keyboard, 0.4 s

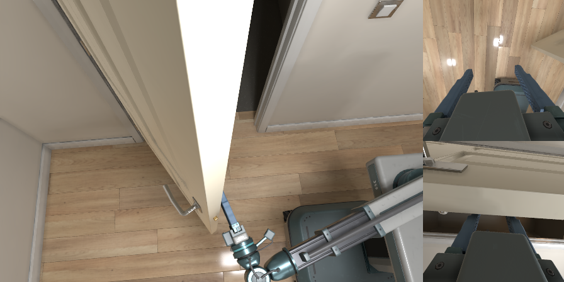R 21 883 144, -40 -3 92, 1 -100 -3, 48. L -30 1128 -352, 0 100 0, -26 0 97, 80. Camera 2014, -1 94 33, 100 1 0

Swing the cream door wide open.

R> a44 r2 s29 q5
